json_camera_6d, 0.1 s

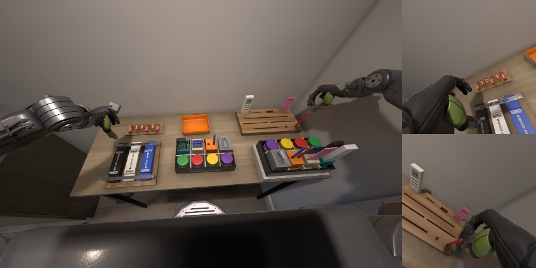R 517 -129 614, 0 57 82, -8 -82 56, 20, tips 14 29 125, 24 64 126, 7 64 126, -10 40 66, -21 39 60. L -335 -20 521, 0 57 82, 31 79 -54, 57, tips 15 -10 124, 24 -83 126, 7 -83 125, -10 -41 66, -22 -39 60. Base. Head -3 56. Camera 620, 0 -56 -83
{"right": {"position": [0.517, -0.129, 0.614], "rotation": [-0.997, 0.061, -0.045, -0.075, -0.822, 0.564], "gripper": 0.020, "thumb": [0.014, 0.029, 0.125], "index": [0.024, 0.064, 0.126], "middle": [0.007, 0.064, 0.126], "ring": [-0.010, 0.040, 0.066], "little": [-0.021, 0.039, 0.060]}, "left": {"position": [-0.335, -0.020, 0.521], "rotation": [0.951, -0.253, 0.179, 0.309, 0.785, -0.537], "gripper": 0.057, "thumb": [0.015, -0.010, 0.124], "index": [0.024, -0.083, 0.126], "middle": [0.007, -0.083, 0.125], "ring": [-0.010, -0.041, 0.066], "little": [-0.022, -0.039, 0.060]}, "base": [0.000, 0.000, 0.000], "head": [-0.060, 0.973]}

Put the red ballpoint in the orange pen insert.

{"right": {"position": [0.521, -0.123, 0.625], "rotation": [-0.997, 0.061, -0.038, -0.072, -0.825, 0.560], "gripper": 0.020, "thumb": [0.015, 0.029, 0.125], "index": [0.024, 0.064, 0.126], "middle": [0.007, 0.064, 0.126], "ring": [-0.010, 0.040, 0.066], "little": [-0.021, 0.039, 0.060]}, "left": {"position": [-0.335, -0.021, 0.519], "rotation": [0.951, -0.253, 0.177, 0.309, 0.786, -0.535], "gripper": 0.057, "thumb": [0.015, -0.011, 0.124], "index": [0.024, -0.083, 0.126], "middle": [0.007, -0.083, 0.125], "ring": [-0.010, -0.041, 0.066], "little": [-0.021, -0.039, 0.060]}, "base": [0.000, 0.000, 0.000], "head": [-0.060, 0.971]}
